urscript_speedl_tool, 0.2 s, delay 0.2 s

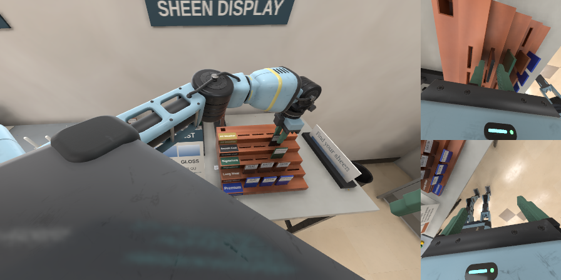R 362 244 42, 0 100 0, 84 0 -54, 110. L 286 425 410, -1 100 0, 9 0 -100, 28. Base. Head 33 47. Camera 589, 0 73 68, 100 0 0

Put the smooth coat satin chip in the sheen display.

speedl(in_tool([0.000, 0.000, 0.000, 0.00, 0.00, 0.00]), a=5) # right
rq_move(0) # right
speedl(in_tool([-0.170, -0.048, -0.098, 0.01, 0.00, 0.01]), a=5) # left
rq_move(190) # left
set_base([0.000, 0.000, 0.00])
set_head([0.00, 0.00])
